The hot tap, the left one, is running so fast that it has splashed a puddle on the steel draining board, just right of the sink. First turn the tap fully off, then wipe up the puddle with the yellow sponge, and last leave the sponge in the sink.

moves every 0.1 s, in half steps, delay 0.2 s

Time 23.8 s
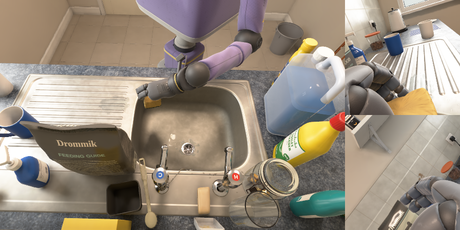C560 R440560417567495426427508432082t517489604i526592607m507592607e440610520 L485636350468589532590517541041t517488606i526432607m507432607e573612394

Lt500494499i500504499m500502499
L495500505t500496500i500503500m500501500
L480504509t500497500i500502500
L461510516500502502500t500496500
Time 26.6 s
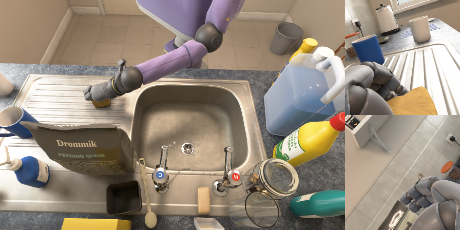C560 R440560417567495426427508432082t517489604i526592607m507592607e440610521 L434648356468589533590518540041t518489606i526432607m507432607e532601384

L513498458t499492499
L524500467t499494500i500504500m500502500
L537500482t499496500i500503500
L548500494i500502500m500501500
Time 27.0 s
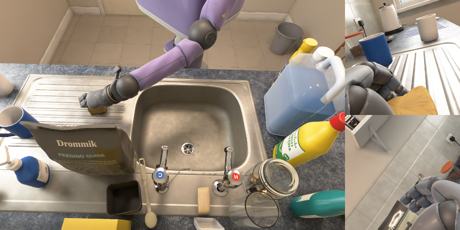C560 R439560417567495426427508432082t517489604i526592607m507592607e440610521 L434648347468589533590518540039t518487606i526433607m507433607e529597380

L553500499t499497500
L553500501t499496499
L550502502t499493499i500505499m500504499
L548502502t499490499i500507499
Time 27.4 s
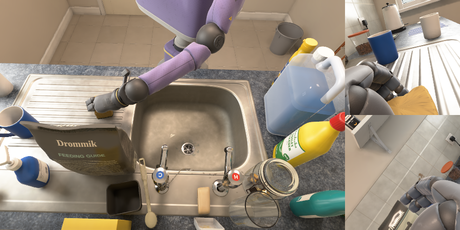C560 R440560417567495426427508432082t517489604i526592607m507592607e440610521 L443648345468589532590518540042t518489606i526431607m507431607e539601380

L550500502m500505499
L551500500
L551500500t499493499i500506499m500503499
L550500502t499495499i500504499
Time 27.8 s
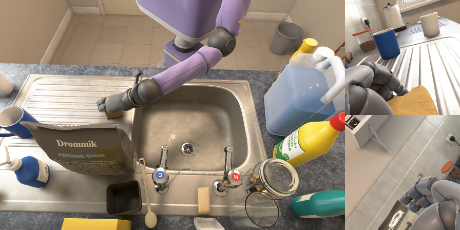C560 R440560417567495426427508432082t517489604i526592607m507592607e440610521 L452648345468589532590518540039t518487606i526432607m507432607e549604380

L548500502t499497500m500502500
L540494503i500503500
L530482501t499497500i500503500
L531470499t500495500
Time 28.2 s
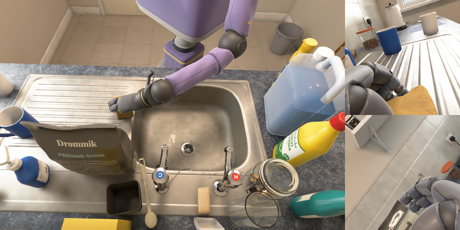C560 R440560417567495426427508432082t517489604i526592607m507592607e440610521 L462648345468589532590518540040t518488606i526432606m507432606e558606381

L542460493t500491499i500506499m500504499
L557460487502500500500t500490499i500507499
L568468481
L570476479
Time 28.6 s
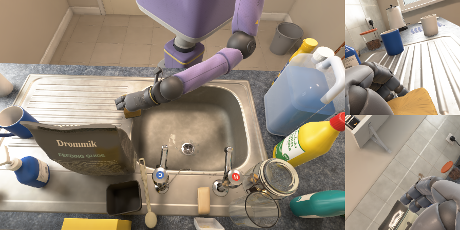C560 R440560417567495426427508432082t517489604i526592607m507592607e440610521 L469642344468589532590518540041t517489606i526432607m507432607e567605379

L566480479t500492499i500505499
L558482481t499494500i500503500m500502500
L547484485t499495500m500501500
L532488491t499496500i500502500
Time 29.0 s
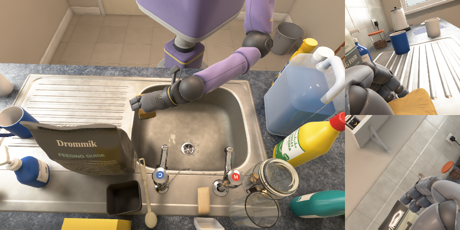C560 R440560417567495426427508432082t517489604i526592607m507592607e440610521 L484637339468589533590518540039t518488606i526433606m507433606e578602378

L517494497t500496500
Lt500494499
Lt500492499i500505499m500503499
Lt500490499i500506499
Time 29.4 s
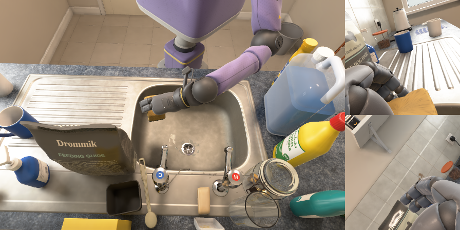C560 R440560417567495426427508432082t517489604i526592607m507592607e440610521 L489635337468589533590518540042t517490606i526432607m507432607e581601378

L500508500t500490499m500504499
L502532498
L504560499502500500500t500492499
L510584500t500494500i500504500m500502500
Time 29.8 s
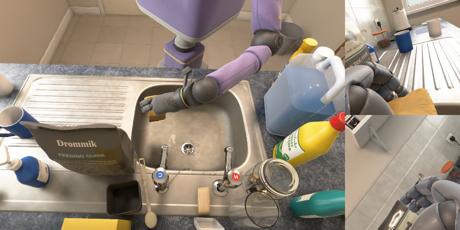C560 R440560417567495426427508432082t517489604i526592607m507592607e440610521 L489637337468589533590518540040t517488606i526433606m507433606e580602378

L522596500500498500500t500495500i500503500
L536600500498498500500t499496500i500502500
L540598501496500499500t500496500m500502500
L534596502t500494499i500503499
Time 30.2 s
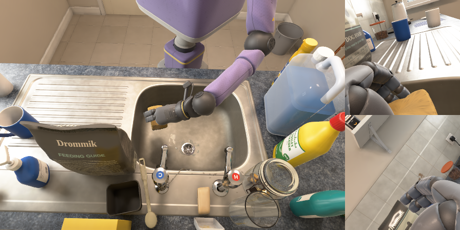C560 R440560417567495426427508432082t517489604i526592607m507592607e440610521 L492653336467588534590517541041t517489606i526432607m507432607e577605381

L524588500t500492499i500504499m500503499
L512572500498500500500t500490499i500506499
L504554501m500504499
L502538502
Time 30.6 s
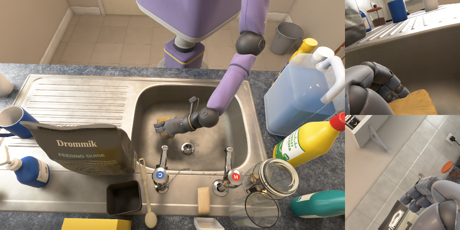C560 R440560417567495426427508432082t517489604i526592607m507592607e440610521 L499676336467589533590518541041t517489606i526432607m507432607e567608383

L502520500t500492499i500505499
Lt500494499i500504499m500502499
L502500502t499495500i500503500m500502500
Lt499496500i500502500m500501500
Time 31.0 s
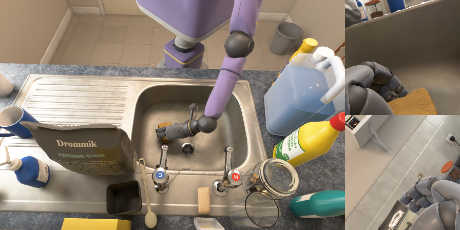C560 R440560417567495426427508432082t517489604i526592607m507592607e440610521 L499683336467589532590518541039t518488606i526433606m507433606e560607381

hold
Lt500494499i500504499
Lt500495500i500502500m500501500
Lt499504501i500493501m500493501
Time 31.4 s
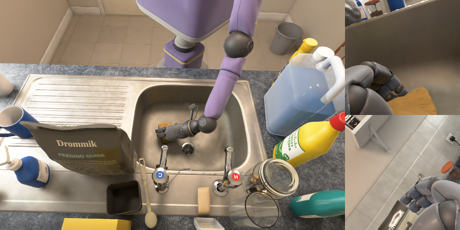C560 R440560417567495426427508432082t517489604i526592607m507592607e440610521 L499684336467589532590518540042t517489606i526432607m507432607e560607381

L502500502t499515500i500483500m500482500
Lt500518499i500480500m500480500
L500494502t500517497i500484498m500482498
L500478502t500509498i500492499m500491499
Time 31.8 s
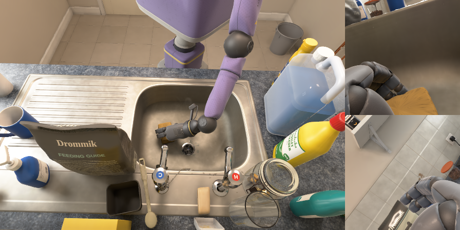C560 R440560417567495426427508432082t517489604i526592607m507592607e440610521 L500684336468589532590518540061t517498607i526421607m507421607e560606381

L499460504t500503499m500497499
L494440511
L484424522
L472416536500500502500
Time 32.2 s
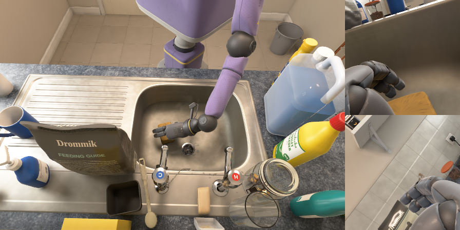C560 R440560417567495426427508432082t517489604i526592607m507592607e440610521 L499679337468589532590518540083t517510604i526409606m507409606e568608384

L462410548e553496511
L457406552500500502500
L458406548
L458404544
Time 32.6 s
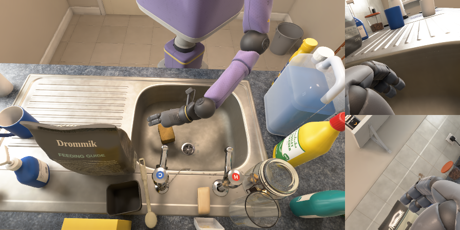C560 R440560417567495426427508432082t517489604i526592607m507592607e440610521 L493661344468589531590518540083t517510604i526410606m507410606e580608387

L463406542
L468412535
L473422530502500500500
L478436523
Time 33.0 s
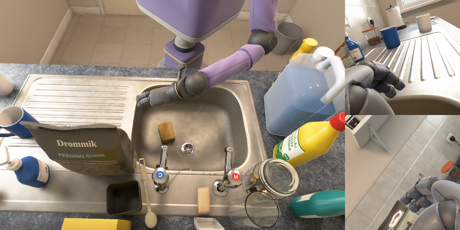C560 R440560417567495426427508432082t517489604i526592607m507592607e440610521 L484642353467589531590519540083t517510604i526410606m507410606e582606385

L485456516
L495478507
L499492504
hold
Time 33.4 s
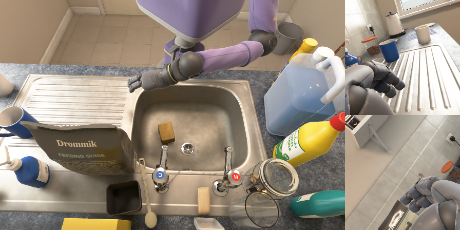C560 R440560417567495426427508432082t517489604i526592607m507592607e440610521 L480631357467589532590518541083t517510604i526410606m507410606e581606384

hold
hold
hold
hold
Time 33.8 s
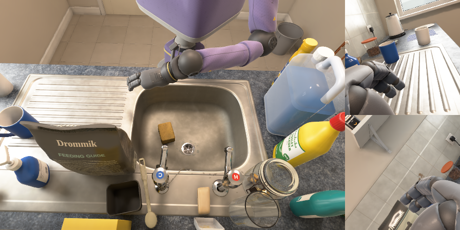C560 R440560417567495426427508432082t517489604i526592607m507592607e440610521 L480630357467589532590518541083t517510604i526410606m507410606e581606384

hold
hold
hold
hold
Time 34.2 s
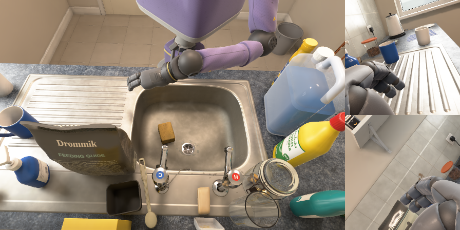C560 R440560417567495426427508432082t517489604i526592607m507592607e440610521 L480630357467589532590518541083t517510604i526410606m507410606e581606384

hold
hold
hold
hold
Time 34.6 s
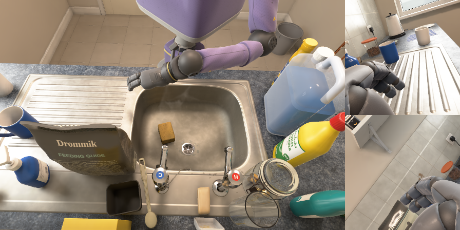C560 R440560417567495426427508432082t517489604i526592607m507592607e440610521 L480630357467589532590518541083t517510604i526410606m507410606e581606384

hold
hold
hold
hold
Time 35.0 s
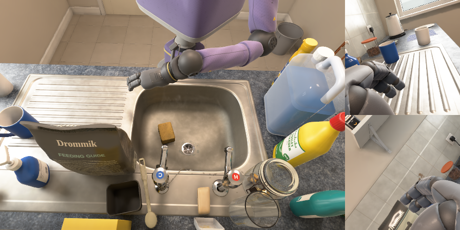C560 R440560417567495426427508432082t517489604i526592607m507592607e440610521 L480630357467589532590518541083t517510604i526410606m507410606e581606384

done
